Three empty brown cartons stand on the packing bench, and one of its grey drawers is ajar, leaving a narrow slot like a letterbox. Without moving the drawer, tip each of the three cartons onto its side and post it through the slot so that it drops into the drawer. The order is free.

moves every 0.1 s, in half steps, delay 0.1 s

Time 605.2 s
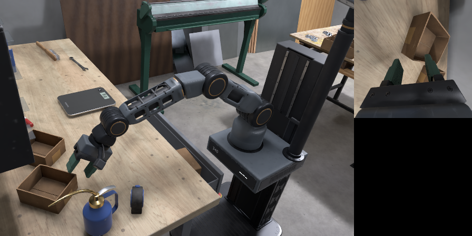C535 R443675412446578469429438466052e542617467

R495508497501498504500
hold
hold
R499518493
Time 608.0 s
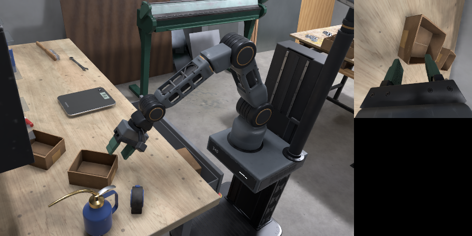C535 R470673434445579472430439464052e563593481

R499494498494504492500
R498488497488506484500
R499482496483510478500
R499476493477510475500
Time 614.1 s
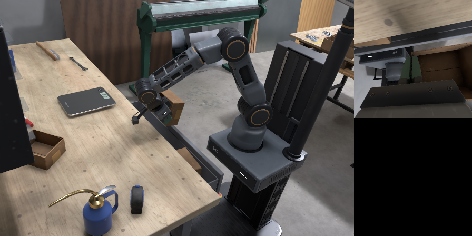C535 R512678494545584531444500583002e560592492

R506528501
R510556503
R509562505
R508550504
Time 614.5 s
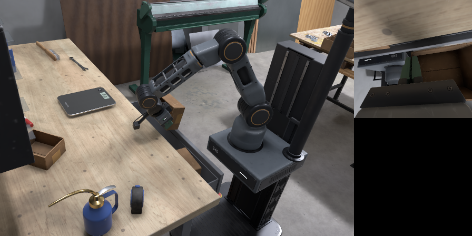C535 R514686495545584531443500582002e558594492

R505532503
R503516500500500500519
R501506502
R500502500
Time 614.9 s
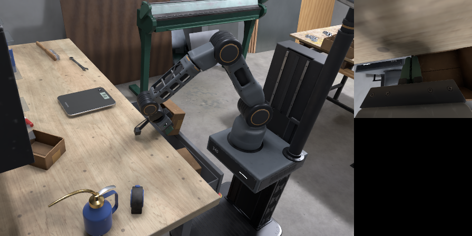C535 R515692495545584531443500582002e555596491

hold
hold
hold
hold
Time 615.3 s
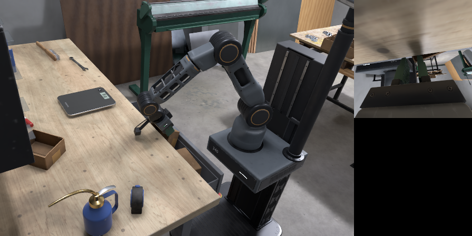C535 R514692495545584531443500582021e555596491

hold
hold
R487478493500498503500
R473454485499494506500
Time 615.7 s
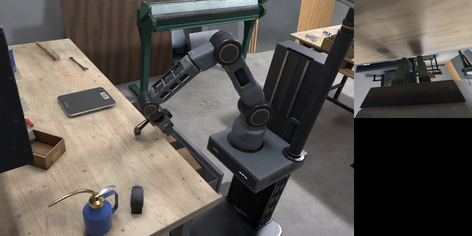C535 R514692495545584531443500582021e555596491

R462440481496484511500
R455438482492474516529
R443446476492470519500
R431458470493468521500
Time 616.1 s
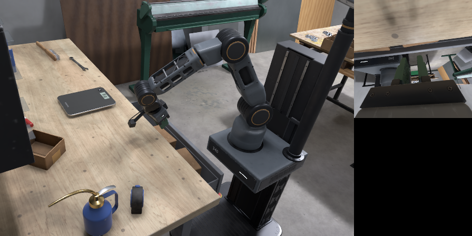C535 R506679491532589533433497574021e560593491

R423470467493468521500
R422474465493468521500
R422480465492468522500
R420484463492468522500
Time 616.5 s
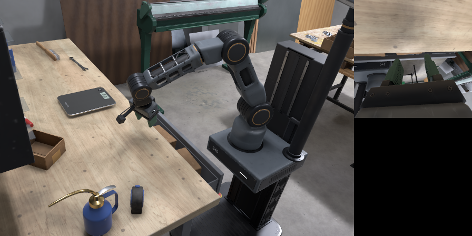C535 R490672484511594534418489557050e559593488

R418486463492470522500
R416488462492470522500
R418492460492468522500
R418494460493468523500
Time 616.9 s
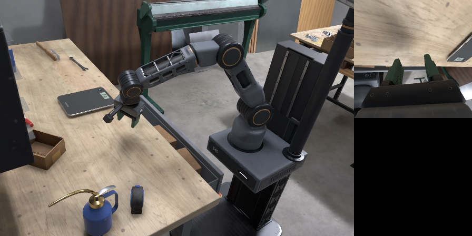C535 R472669476489595528410478538050e555596486

R416496462493468523500
R416498462492468522500
R418500460492468522500
R418502460492470522500
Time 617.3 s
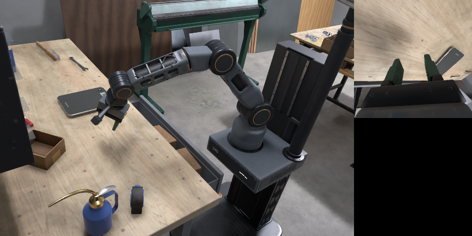C535 R455668468469593518408465518050e549601483

R418506460492470522500
R418508460492468522500
R421512461490468523500
R422518462490468523500
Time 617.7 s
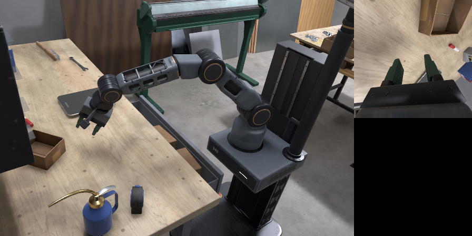C535 R437668459452588504412452499050e542610481

R426524464492470522500
R433528466492472519500
R448532472492476516500
R464530483496482514500
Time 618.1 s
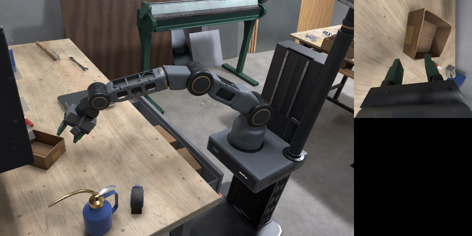C535 R423673452441580488422440484050e534621480

R481520492496490508500
hold
hold
hold
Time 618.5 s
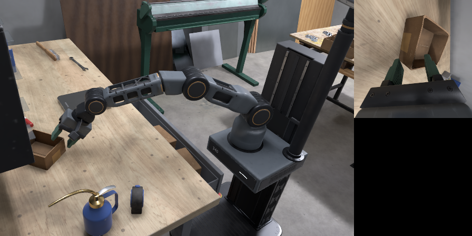C535 R419676450438577483426436480050e531627480

R496522498
R492538493
R492538493
R496522498501498502500
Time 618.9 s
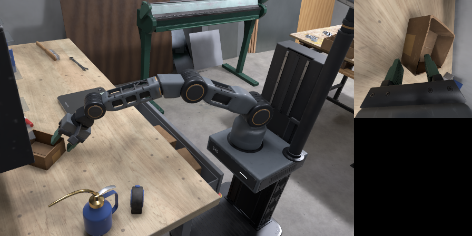C535 R418681449438577483426436480050e529629480

R512510506503498498500
R527504509502500493500
R546498513
R559498517
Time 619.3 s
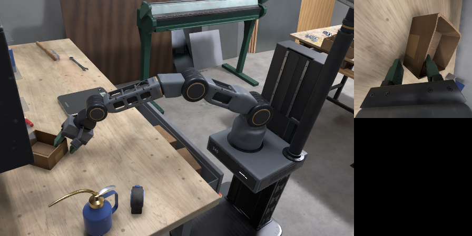C535 R422683450440578483424438479050e530628480

R573498522
R583498524
R589498526
R591500525
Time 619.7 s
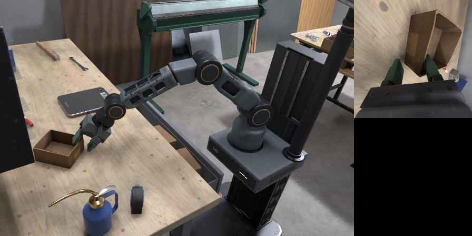C535 R438683455440578483425438479050e540611483

R581500523
R569500520
R555500515
R543498512
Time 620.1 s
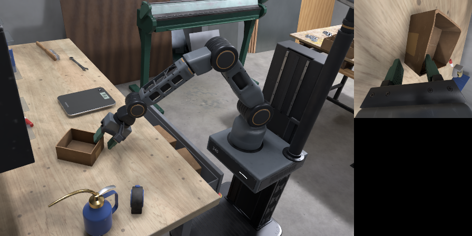C535 R454683459440578483425438479050e551599486

R523488507
R507472502
R499454498
R499444498
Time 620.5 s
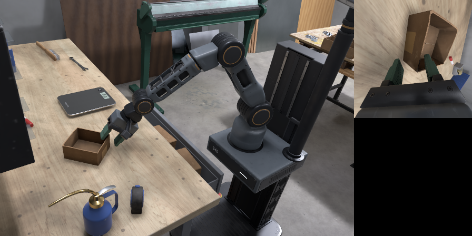C535 R458679460440578483424438479050e556595487

R500462500
hold
R497500500
hold
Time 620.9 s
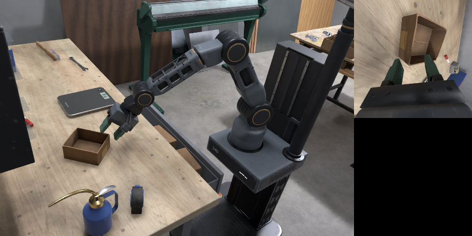C535 R458673460440579483424438479050e559593488

R500498500499500498492
R499494498494502492500
R498486497486504486500
R499482496480506480500
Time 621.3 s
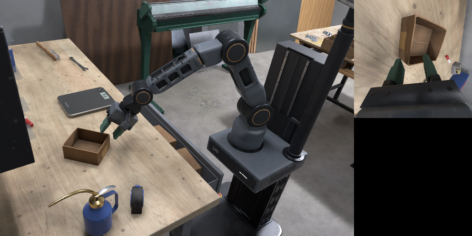C535 R458672460443580481422440482042e559594488

R499478493477508477500
R498476491476508476500
R495476491473506475500
R495474491472506474500
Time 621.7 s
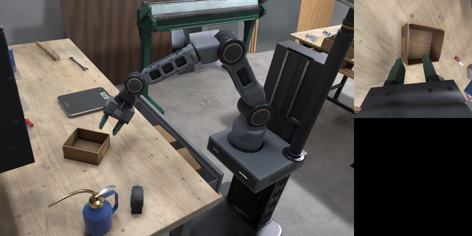C535 R458667459456584470412452495042e557594490

R494474489472506474500
R493482488473506475500
R490492487473508475500
R491508489473508475500
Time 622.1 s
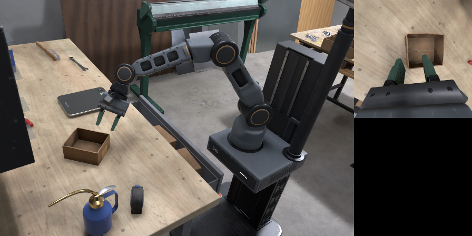C535 R457663456470584454405470508042e552597491

R495520491473508475500
R501524494476506476500
R502522496477506477500
R502518496480506480500
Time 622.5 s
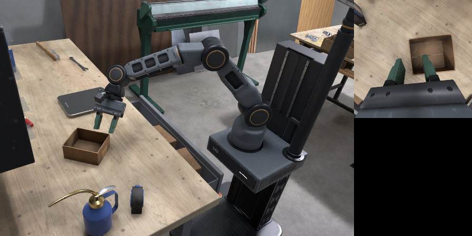C535 R456666454482578440402490516042e546603493

R500514497483504485500
R502508499491502492500
R500502500
hold
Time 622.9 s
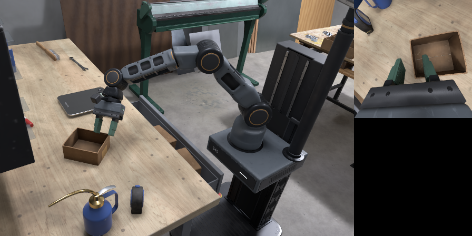C535 R456669454487573433402500520042e542606494

hold
R500516477
R498532456498500501486
R496536450
R493526462500500500474
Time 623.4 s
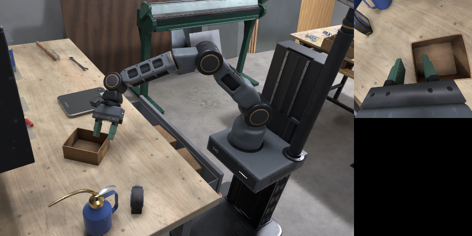C535 R456672449487573433402500519042e541608492

R496516475
R497510487
hold
R499500498
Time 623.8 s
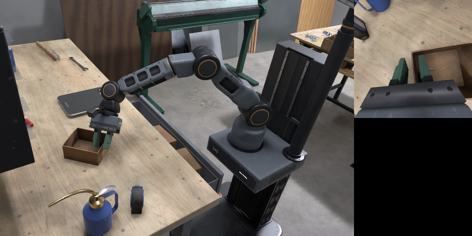C535 R455676444487573433402500519023e539610489

R502500499500500500484
R502500499
hold
hold
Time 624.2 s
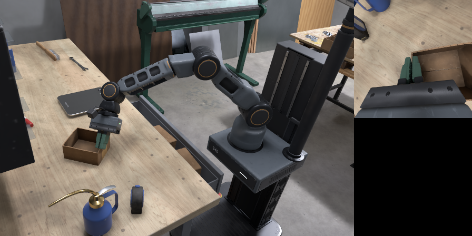C535 R455676443487573433402500519003e539610489

hold
hold
R502478509505504496500
R506456521512508493500
R512448541519510488500
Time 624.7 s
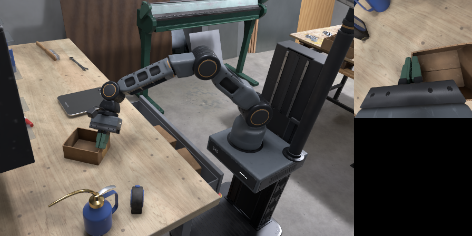C535 R455675444487574434402501521002e540610489

R517456558523514484500
R520468571526516482500
R525478580529516482500
R526488584531514481500
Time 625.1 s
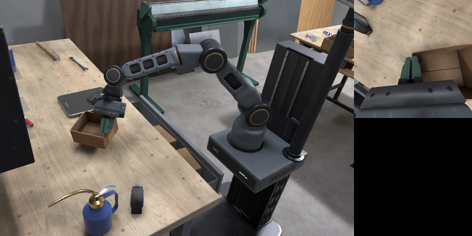C535 R459666455489585448405507531002e545604492

R527494583530514479500
R527496583530516479500
R528500585531516481500
R528504585531516481500
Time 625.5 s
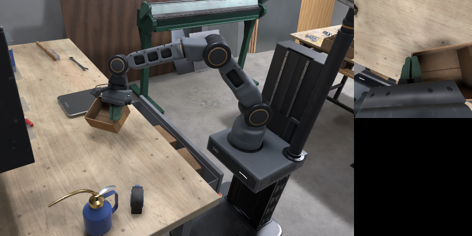C535 R464664473497595468411512544002e548601495

R528506585528516481500
R528508585528516481500
R528510585531516481500
R528512585531516481500
